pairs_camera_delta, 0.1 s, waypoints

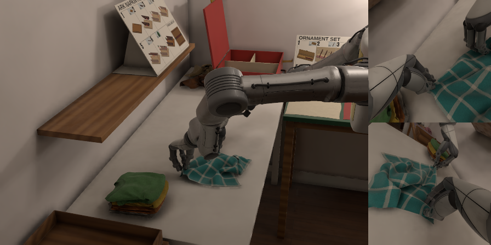R 125 116 1703, 1 90 43, -77 28 -57, 12, tips 16 35 135, 25 65 135, 7 62 135, -11 60 132. L -2 160 1556, 1 88 47, 70 32 -63, 0, tips 17 -44 135, 26 -54 136, 3 -51 134, -11 -50 131. Base. Camera 888, -4 -89 -45

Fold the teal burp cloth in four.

R: position x=+1 y=+2 z=+1 rotation rx=-0.2 ry=-0.2 rz=-0.5 grip=-12 thumb thumb_x=+1 thumb_y=+8 thumb_z=-1 index index_x=+0 index_y=-5 index_z=+0 middle middle_x=+0 middle_y=-7 middle_z=+0 ring ring_x=+0 ring_y=-8 ring_z=+0 | L: position x=-1 y=+0 z=+0 thumb thumb_x=+6 thumb_y=-41 thumb_z=-23 index index_x=-9 index_y=+25 index_z=-13 middle middle_x=+3 middle_y=+10 middle_z=-6 ring ring_x=+0 ring_y=-1 ring_z=+0 | base forward=+0 left=+0 turn_left=+0.0
